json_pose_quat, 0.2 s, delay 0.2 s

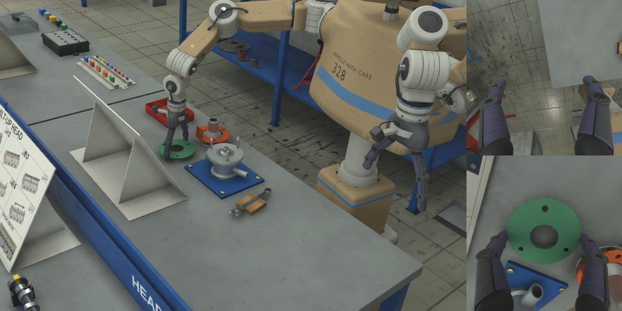R 451 -396 20, 0 0 -100, -79 -61 1, 118, tips 0 -68 147, 0 67 148. L 372 427 382, 0 0 -100, 0 -100 0, 126, tips 0 75 146, 0 -74 147. Base. Camera 1099 991 961, -45 -72 -53, -87 50 6
{"right": {"position": [0.451, -0.396, 0.020], "rotation": [0.002, 0.897, -0.441, -0.001], "gripper": 0.118, "thumb": [0.000, -0.068, 0.147], "index": [0.000, 0.067, 0.148]}, "left": {"position": [0.372, 0.427, 0.382], "rotation": [0.000, -1.000, 0.000, 0.001], "gripper": 0.126, "thumb": [0.000, 0.075, 0.146], "index": [0.000, -0.074, 0.147]}, "base": [0.000, 0.000, 0.000]}

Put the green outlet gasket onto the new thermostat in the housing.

{"right": {"position": [0.451, -0.396, 0.073], "gripper": 0.102, "thumb": [0.000, -0.054, 0.149], "index": [0.000, 0.047, 0.152]}}
